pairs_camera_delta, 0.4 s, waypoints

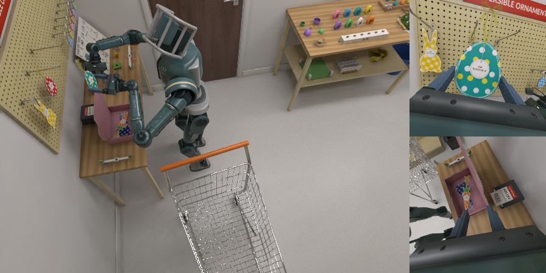R -677 -354 1747, 3 89 45, -100 0 7, 40. L -598 -287 1442, -99 -7 -15, -3 -81 59, 95. Base. Camera 2412, -4 -49 -87

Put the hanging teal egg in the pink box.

R: position x=-31 y=+8 z=-26 rotation rx=-16.6 ry=-6.1 rz=-9.1 | L: position x=+33 y=+38 z=+69 rotation rx=-13.4 ry=+25.4 rz=+5.5 grip=-6 | base forward=+0 left=+0 turn_left=+0.0
